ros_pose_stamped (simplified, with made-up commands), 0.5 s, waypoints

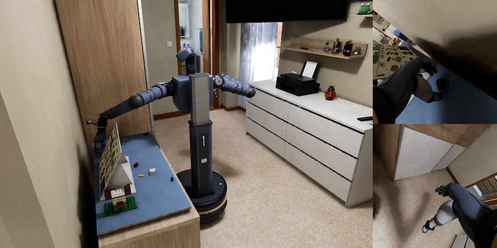R 387 -334 933, 0 0 -100, 86 50 0, 96, tips 15 -12 123, 21 106 124, 4 106 125, -13 107 122, -28 104 102. L -64 742 831, 0 0 -100, 90 -44 0, 56, tips 15 -11 125, 24 -82 126, 6 -82 125, -10 -40 66, -21 -39 60. Base. Camera -1754 686 1681, 86 -30 -40, -35 -94 -5
right_pose: {position: {x: 0.3874, y: -0.3337, z: 0.9332}, orientation: {x: -0.499, y: -0.867, z: -0.002, w: 0.001}}
right_gripper: {position: 0.0960}
right_thumb: {thumb_x: 0.0150, thumb_y: -0.0121, thumb_z: 0.1230}
right_index: {index_x: 0.0211, index_y: 0.1057, index_z: 0.1242}
right_middle: {middle_x: 0.0040, middle_y: 0.1064, middle_z: 0.1253}
right_ring: {ring_x: -0.0125, ring_y: 0.1067, ring_z: 0.1216}
right_little: {little_x: -0.0282, little_y: 0.1044, little_z: 0.1022}
left_pose: {position: {x: -0.0639, y: 0.7419, z: 0.8313}, orientation: {x: 0.848, y: 0.531, z: 0.002, w: 0.001}}
left_gripper: {position: 0.0560}
left_thumb: {thumb_x: 0.0151, thumb_y: -0.0111, thumb_z: 0.1246}
left_index: {index_x: 0.0240, index_y: -0.0822, index_z: 0.1258}
left_middle: {middle_x: 0.0063, middle_y: -0.0820, middle_z: 0.1253}
left_ring: {ring_x: -0.0101, ring_y: -0.0401, ring_z: 0.0659}
left_little: {little_x: -0.0209, little_y: -0.0393, little_z: 0.0596}
base: {forward: 0.0000, left: 0.0000, turn_left: 0.000}

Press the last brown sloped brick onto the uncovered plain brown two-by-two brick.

right_pose: {position: {x: 0.3879, y: -0.3332, z: 0.9333}, orientation: {x: -0.499, y: -0.867, z: -0.001, w: 0.001}}
right_thumb: {thumb_x: 0.0149, thumb_y: -0.0120, thumb_z: 0.1231}
right_index: {index_x: 0.0211, index_y: 0.1056, index_z: 0.1242}
right_middle: {middle_x: 0.0039, middle_y: 0.1063, middle_z: 0.1253}
right_ring: {ring_x: -0.0126, ring_y: 0.1067, ring_z: 0.1216}
left_pose: {position: {x: -0.0658, y: 0.7398, z: 0.8253}, orientation: {x: 0.846, y: 0.534, z: 0.000, w: 0.001}}
left_gripper: {position: 0.0564}
left_thumb: {thumb_x: 0.0152, thumb_y: -0.0112, thumb_z: 0.1246}
left_index: {index_x: 0.0239, index_y: -0.0824, index_z: 0.1258}
left_ring: {ring_x: -0.0101, ring_y: -0.0402, ring_z: 0.0653}
left_little: {little_x: -0.0206, little_y: -0.0394, little_z: 0.0597}
